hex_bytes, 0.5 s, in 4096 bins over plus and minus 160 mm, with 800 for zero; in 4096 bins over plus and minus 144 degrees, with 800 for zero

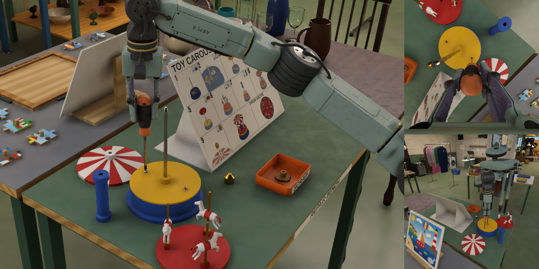R -106 607 1082, 2 100 -4, -100 2 0, 31. Base. Camera 835, 2 52 85, 100 -4 0

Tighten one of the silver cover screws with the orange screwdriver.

7FD80284B8057FE73FCF9800800800
